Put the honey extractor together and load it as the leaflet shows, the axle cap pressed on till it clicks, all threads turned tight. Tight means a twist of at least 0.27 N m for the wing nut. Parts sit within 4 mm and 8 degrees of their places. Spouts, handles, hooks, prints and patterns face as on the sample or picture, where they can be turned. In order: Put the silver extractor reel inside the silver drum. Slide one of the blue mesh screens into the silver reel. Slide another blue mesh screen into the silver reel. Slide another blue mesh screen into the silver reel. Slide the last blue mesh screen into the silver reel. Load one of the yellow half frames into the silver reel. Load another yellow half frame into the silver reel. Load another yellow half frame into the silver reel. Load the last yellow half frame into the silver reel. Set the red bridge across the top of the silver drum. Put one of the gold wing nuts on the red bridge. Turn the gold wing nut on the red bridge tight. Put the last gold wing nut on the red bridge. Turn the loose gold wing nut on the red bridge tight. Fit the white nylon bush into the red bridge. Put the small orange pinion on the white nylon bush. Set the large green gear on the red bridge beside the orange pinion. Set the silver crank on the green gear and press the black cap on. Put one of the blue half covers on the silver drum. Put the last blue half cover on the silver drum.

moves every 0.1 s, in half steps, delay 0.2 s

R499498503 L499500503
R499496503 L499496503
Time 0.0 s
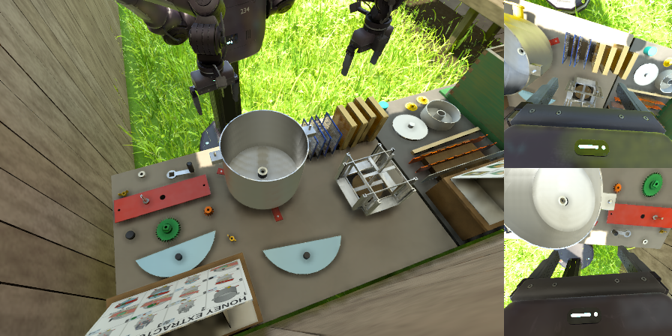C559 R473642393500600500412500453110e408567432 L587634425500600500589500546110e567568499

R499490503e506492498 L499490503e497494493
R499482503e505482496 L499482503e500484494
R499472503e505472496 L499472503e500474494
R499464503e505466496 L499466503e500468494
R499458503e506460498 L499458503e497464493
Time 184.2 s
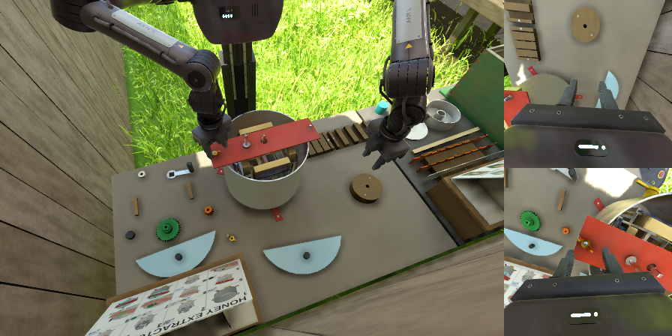C559 R472665366500600500570500572051e409565392 L587658351500600500531500405039e591566423

R493524505500430500500
R499522503500448500500
R499514503500468500500
R498506501500486500500
hold
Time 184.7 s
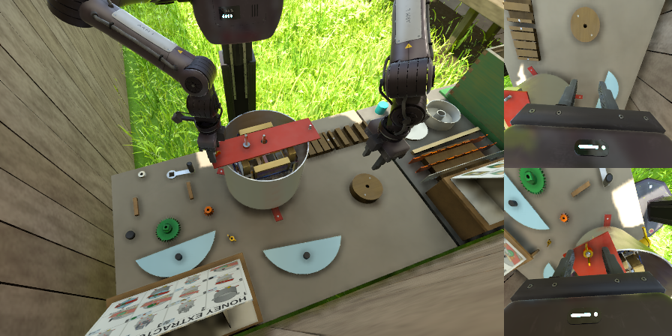C559 R469670367500600500509500600051e410562393 L587658351500600500531500405039e591566423

hold
hold
R499498503500500500460
R499498503500500500460
R499498503500500500460
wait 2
R499500503499500498460
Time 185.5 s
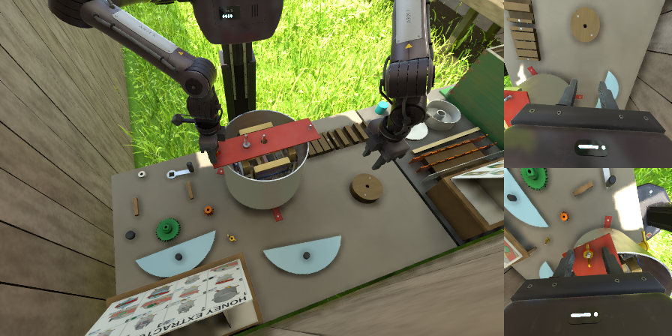C559 R469671367500600500503500600049e410562393 L587658350500600500531500405039e591566423

R499500503499500498473
hold
hold
hold
hold
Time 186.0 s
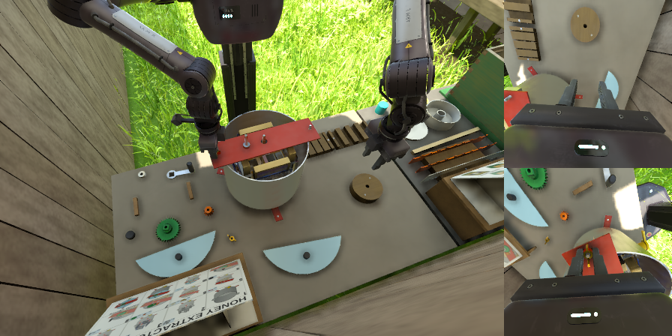C559 R469671367500600500503500600017e409562393 L587658351500600500531500405039e591566423

hold
R498500501500522500500
R498500501500542500500
R498500501500550500500
R498500501500552500500
R498500501500552500500
R498500501500550500500
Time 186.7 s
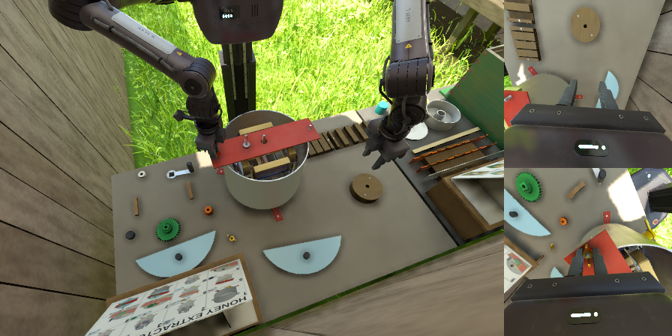C559 R469671367500600500522500597017e409564393 L587658351500600500531500405039e591566422

R498500501498538501500
R498500501498526501500
R498500501500520500500
R498500501500518500500
R498500501500520500500
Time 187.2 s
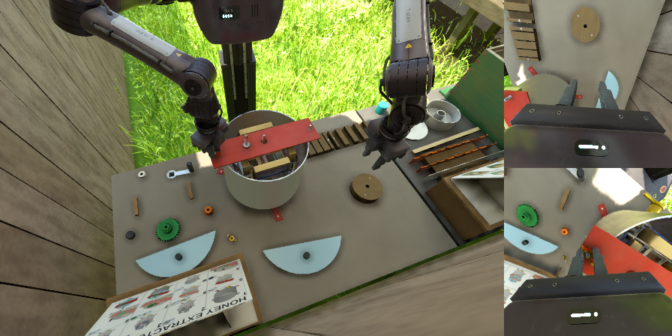C559 R469671367500600500560500580016e407567392 L587658351500600500531500405039e591566422

R498500501500520500500
R498500501500518500500
R498500501499518498500
R498500501499520498500
R498500501500500500500
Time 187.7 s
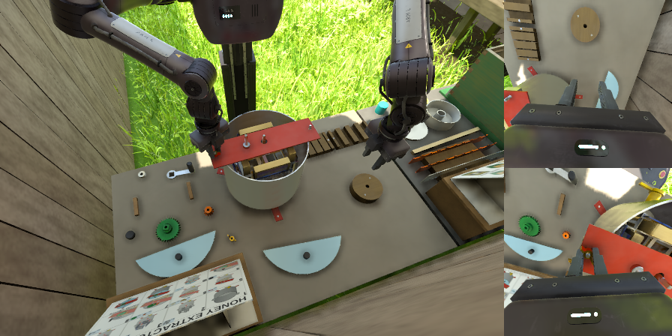C559 R469671367500600500572500570017e407568392 L587658351500600500531500405039e591566422

hold
hold
hold
hold
R498500501500500500500
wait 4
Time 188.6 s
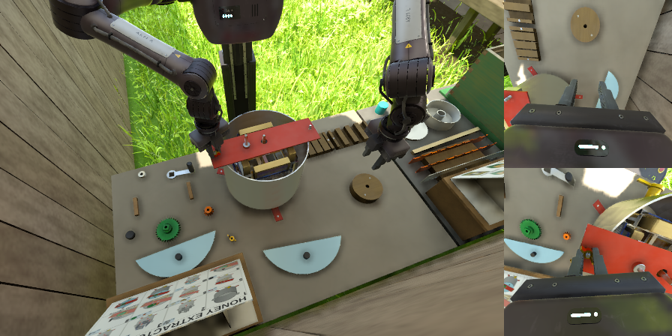C559 R469671367500600500575500566016e407569392 L587658351500600500531500405039e591566422

R498500501500500500540
R498500501500500500540
R498500501500500500540
R498500501500500500540
R499500503500500500539
R500498504
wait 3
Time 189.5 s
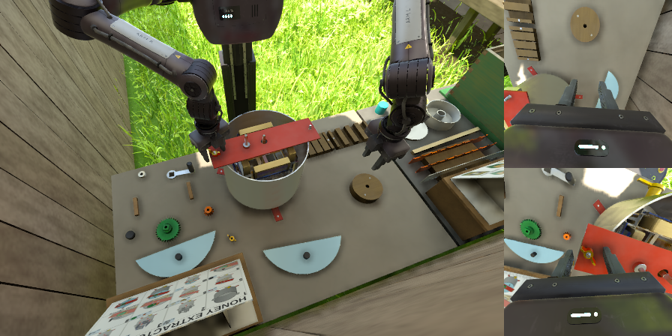C559 R469671367500600500575500566056e407569392 L587658350500600500531500405039e591566422

hold
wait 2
R499480503500496500500
R499462503
R498458501
R496462500
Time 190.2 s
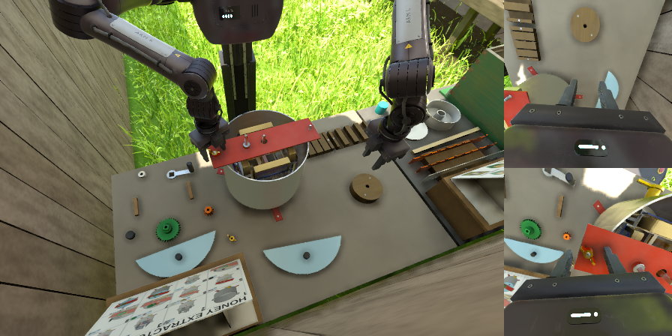C559 R469669367500600500574500567058e407568392 L587658350500600500531500405039e591566423

R493468488
R489476478
R488484475
R489488478
hold
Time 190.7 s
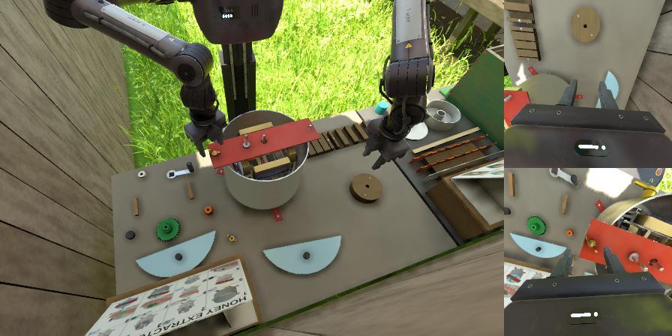C559 R468660364500600500574500568058e405563394 L587658351500600500531500405039e591566423

R497496499
hold
hold
hold
B506503506
